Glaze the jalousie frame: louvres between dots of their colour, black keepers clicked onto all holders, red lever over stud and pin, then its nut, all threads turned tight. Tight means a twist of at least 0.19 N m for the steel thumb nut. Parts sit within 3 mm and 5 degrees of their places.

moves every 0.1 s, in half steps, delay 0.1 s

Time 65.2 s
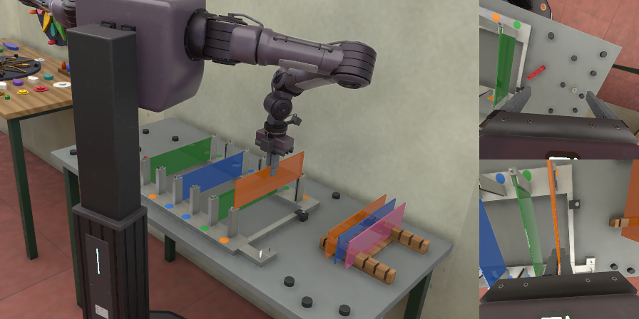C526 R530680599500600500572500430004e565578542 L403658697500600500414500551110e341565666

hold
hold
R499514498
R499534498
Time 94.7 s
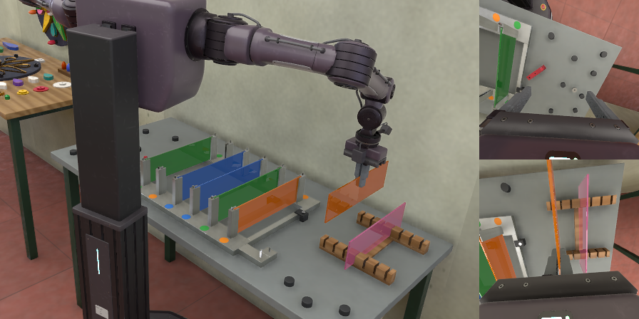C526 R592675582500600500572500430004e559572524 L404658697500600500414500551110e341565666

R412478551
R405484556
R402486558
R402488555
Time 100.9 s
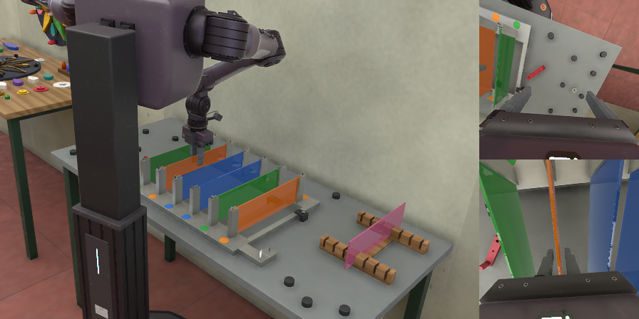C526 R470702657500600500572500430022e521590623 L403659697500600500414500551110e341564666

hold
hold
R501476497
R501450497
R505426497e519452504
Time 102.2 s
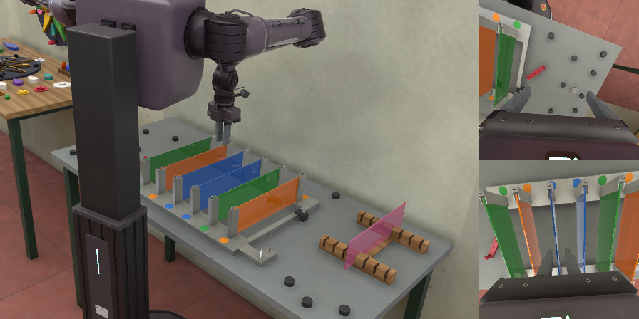C526 R494676644500600500572500430022e546572609 L403658697500600500414500551110e341564666

R591474449e555468420
R593476448
R593476448
R594474450
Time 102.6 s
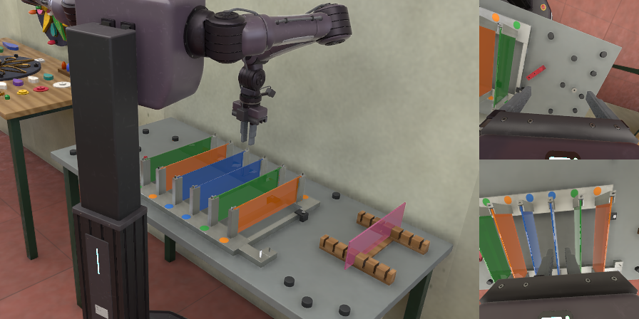C526 R515670633500600500572500430022e559565591 L403659697500600500414500551110e341564666

R594474450
R591476449
R591476449
R592474451e504494408
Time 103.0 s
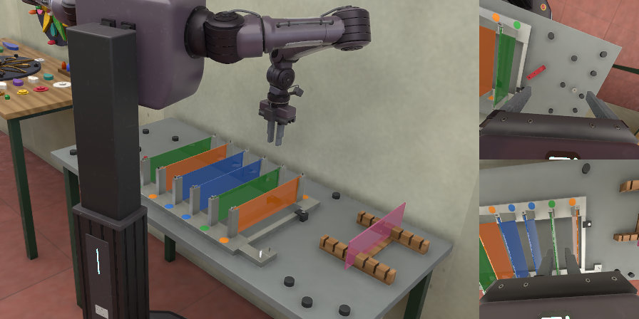C526 R535665623500600500572500430022e566562567 L403658697500600500414500551110e341564666

R591476452e498498417
R581478456
R567480463
R547486474
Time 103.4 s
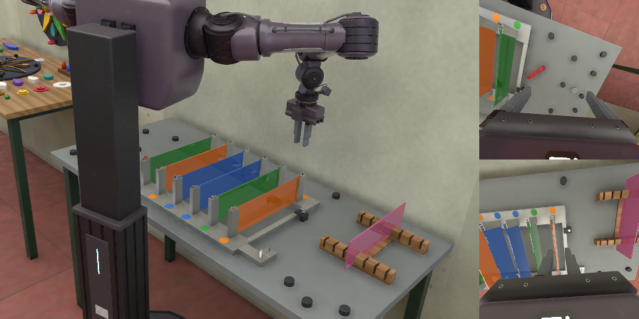C526 R554660613500600500572500430022e566562547 L403658697500600500414500551110e341564666

R527492482
R512496492
hold
hold
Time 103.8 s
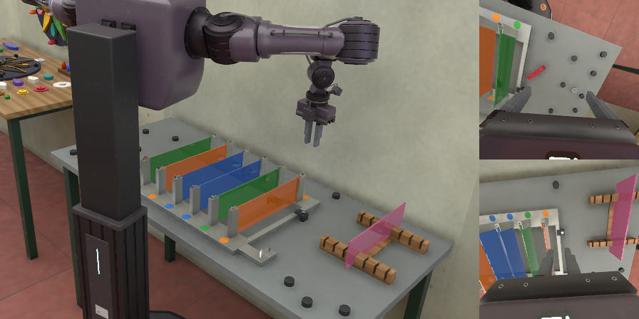C526 R559658610500600500572500430022e565564540 L403658697500600500414500551110e341564666

hold
hold
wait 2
R497498499
L497500499
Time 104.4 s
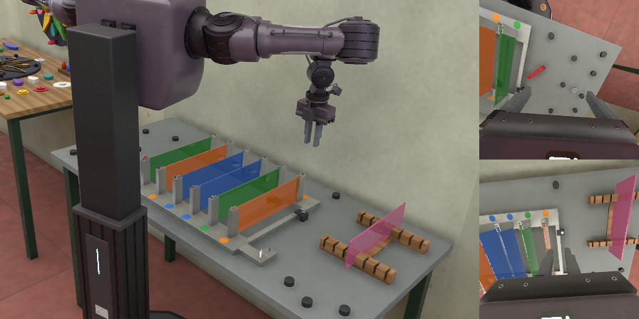C526 R559658610500600500572500430022e565564541 L403658697500600500414500551110e341564666

hold
hold
hold
R499504498 L498502497
R499516498e502512506 L498514497e505514504
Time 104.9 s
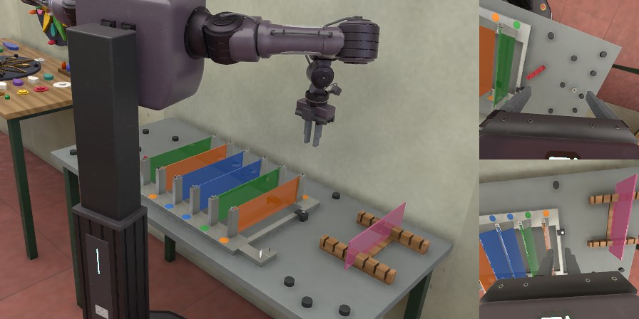C526 R559658610500600500572500430022e565564541 L403659697500600500414500551110e341564666

R501530497e502526506 L499530498e505530504
R501542497e502536506 L500544500e506538506
R499544498e502536506 L499544498e506536506
R499536498e502532506 L498534497e504532502
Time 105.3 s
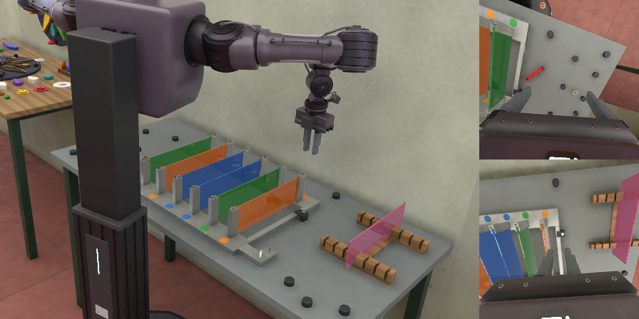C526 R559666610500600500572500430022e565569541 L403667697500600500414500551110e342570667

R499530498e501532504 L499530498e504532502
R498536497e501538504 L499536498e505538504
R498538497e501540504 L499540498e505542504
R499538498e501540504 L499538498e502542503
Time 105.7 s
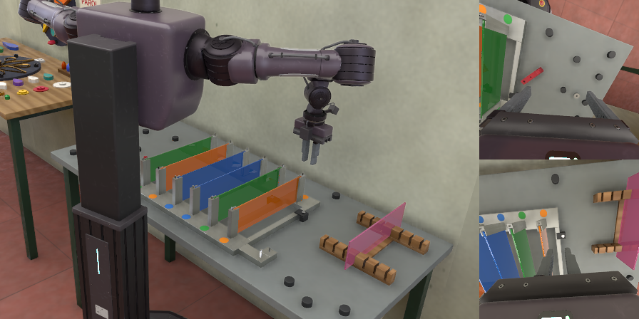C526 R559674610500600500572500430022e565577541 L403675697500600500414500551110e342578667

R500530500e501538504 L499528498e501536502
R499514498e499526503 L499514498e501524502
hold
hold
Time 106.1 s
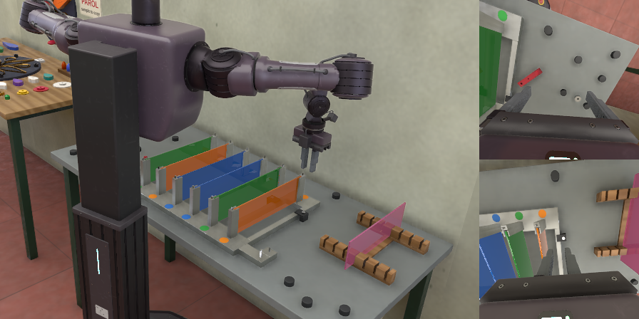C526 R559680610500600500572500430022e565585541 L403680697500600500414500551110e341586666

R499500498
hold
L499502498500500500460
L497508509500500500460
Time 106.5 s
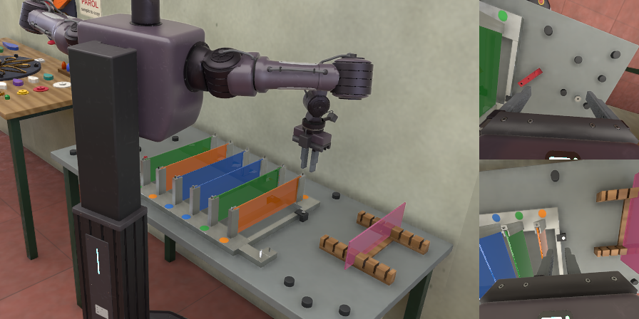C526 R559680610500600500572500430022e565585541 L403680697500600500414500551110e341586666

L492516527500498500460
L487528549500496500500
L481540570500494500460
L479546581500494500462e538512532
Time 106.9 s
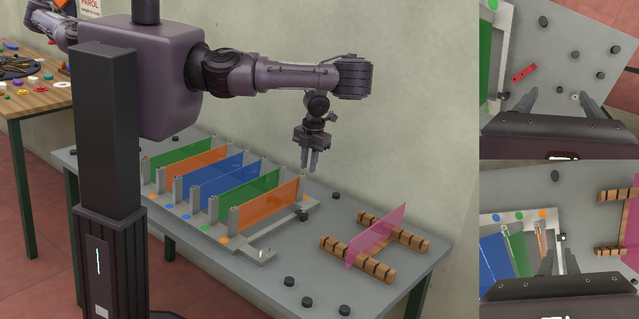C526 R559680610500600500572500430022e565585541 L401685705500600500413500549076e344586668

L479546584500494500500
L479546584502494499500
L479546584502494499500
L478548579502494499500
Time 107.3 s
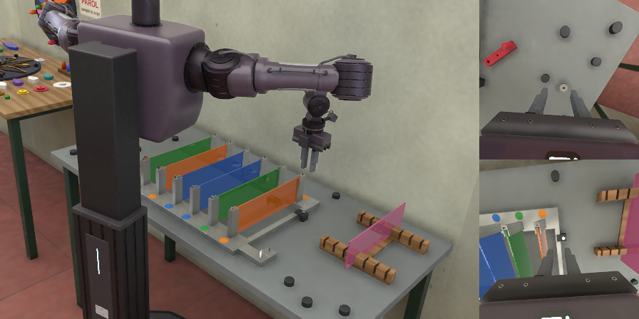C526 R559680610500600500572500430022e565585541 L397696725500600499411500545045e353588675

L480550575503494501500
L484548563
L487542549500496500500
L492530534
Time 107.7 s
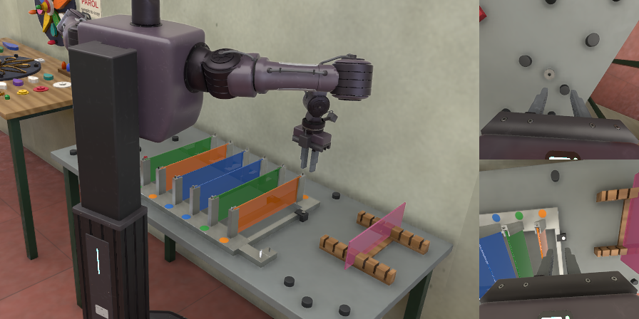C526 R559680610500600500572500430022e565585541 L393707740500600499409500542045e366595682

L494518520
L496508508
hold
hold
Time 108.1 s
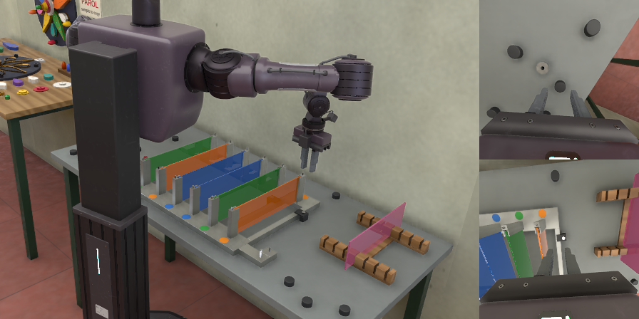C526 R559680610500600500572500430022e565586541 L392711745500600499409501541045e373600684

hold
L497512499
L497528499
L497540499503500501500
